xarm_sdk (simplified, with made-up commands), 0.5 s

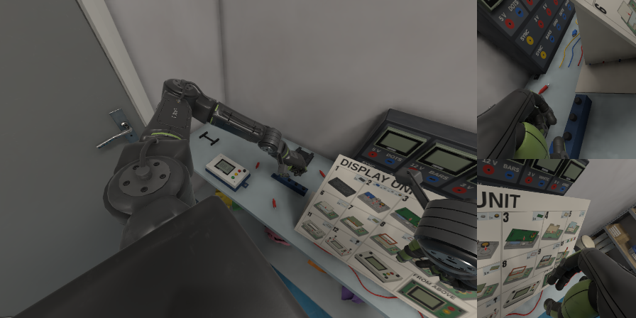R 403 -100 202, 0 0 -100, 76 -65 0, 19, tips 15 30 124, 24 64 125, 6 64 125, -10 41 66, -22 39 59. L 468 244 56, 3 -3 -100, -86 51 -4, 9, tips 17 -30 106, 18 -64 108, 6 -44 74, -10 -40 66, -22 -39 60. Base. Head 53 49. Camera 69 65 597, 39 53 -75, 80 -60 0
right.set_servo_cartesian([403.1, -100.5, 202.4, -179.9, -0.2, 49.4])
right.set_gripper_position(166)
right.move_thumb(14.7, 29.9, 124.1)
right.move_index(24.0, 63.7, 125.5)
right.move_middle(6.5, 63.6, 125.5)
right.move_ring(-9.9, 40.5, 66.0)
right.move_little(-21.5, 39.0, 59.5)
left.set_servo_cartesian([468.1, 243.9, 55.5, -177.9, -0.5, -121.0])
left.set_gripper_position(84)
left.move_thumb(17.5, -29.6, 106.3)
left.move_index(17.5, -64.5, 107.9)
left.move_middle(6.4, -43.7, 74.2)
left.move_ring(-10.0, -39.8, 66.4)
left.move_little(-21.6, -38.7, 59.8)
base.move(0.0, 0.0, 0.0)
head.move(53.3, 48.6)

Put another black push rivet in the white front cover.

right.set_servo_cartesian([403.8, -100.8, 202.1, -179.8, -0.3, 49.4])
right.set_gripper_position(162)
right.move_thumb(14.5, 30.0, 124.1)
right.move_index(23.9, 63.9, 125.5)
right.move_ring(-9.9, 40.4, 65.9)
right.move_little(-21.3, 38.9, 58.6)
left.set_servo_cartesian([466.9, 244.0, 29.4, -177.9, -0.6, -121.5])
left.set_gripper_position(86)
left.move_thumb(17.5, -28.9, 106.5)
left.move_index(17.8, -64.3, 107.4)
left.move_middle(6.3, -43.8, 74.4)
left.move_ring(-10.0, -39.7, 66.4)
left.move_little(-21.1, -39.2, 59.5)
base.move(0.0, -0.1, 0.0)
head.move(53.2, 48.6)
